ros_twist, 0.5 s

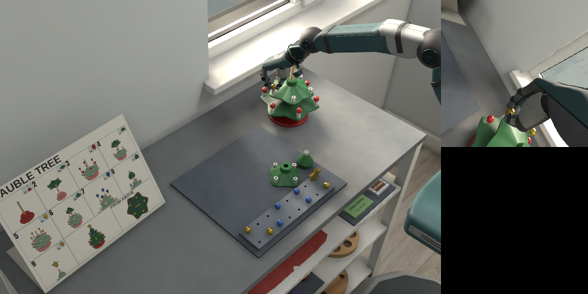R 706 90 175, 3 -11 -99, 96 28 -1, 9, tips 15 35 124, 24 60 125, 6 60 125. Camera -146 1190 1195, 52 -52 -68, -71 -71 0

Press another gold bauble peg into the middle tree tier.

twist: {linear: {x: 0.034, y: -0.044, z: -0.018}, angular: {x: 0.00, y: 0.00, z: -0.06}}
gripper: {position: 0.000}
thumb: {thumb_x: 0.000, thumb_y: 0.000, thumb_z: 0.000}
index: {index_x: 0.000, index_y: 0.000, index_z: 0.000}
middle: {middle_x: 0.000, middle_y: 0.000, middle_z: 0.000}
